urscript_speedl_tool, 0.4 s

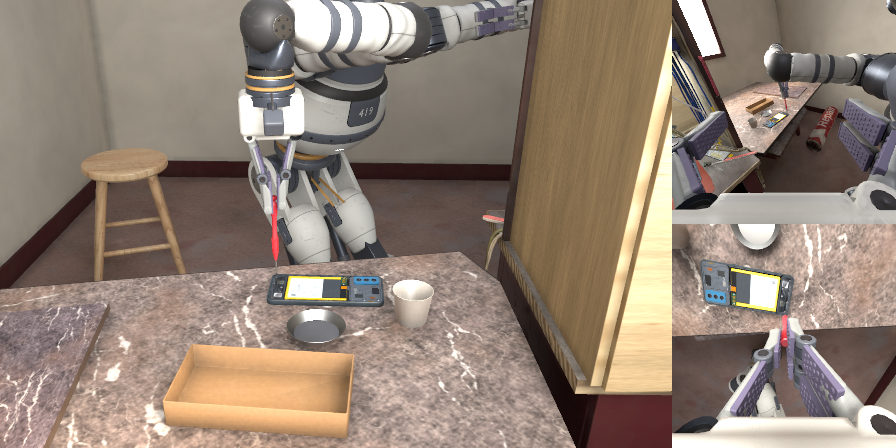R -83 326 799, 0 100 0, -99 0 -13, 5. L 312 133 1180, -75 7 -66, -65 16 75, 120. Camera 461, 0 42 91, 100 -1 0

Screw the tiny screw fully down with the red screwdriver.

speedl(in_tool([-0.004, 0.001, 0.001, 0.00, 0.00, -2.02]), a=5) # right
rq_move(240) # right
speedl(in_tool([0.000, 0.000, 0.000, 0.00, 0.00, 0.00]), a=5) # left
rq_move(0) # left
